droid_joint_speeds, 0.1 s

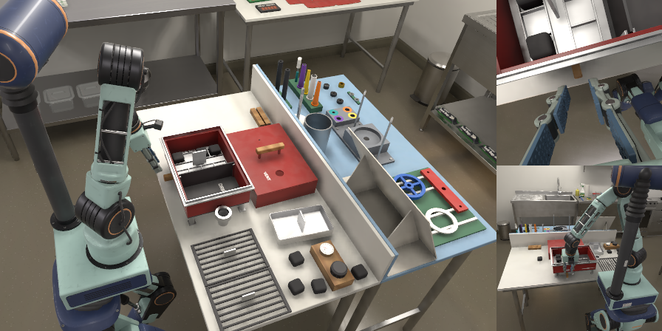R joints -33 19 46 132 -50 41 117, 211 330 916, 31 0 -95, 0 -100 0, 32. Torso joints 338. Base. Camera 68 -723 1940, 30 65 -70, 93 -37 6

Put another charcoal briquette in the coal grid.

[0.90, -0.82, 0.28, -0.10, 1.25, 0.10, -1.61, 0.77, -0.001, 0.000, 0.000, 0.00]
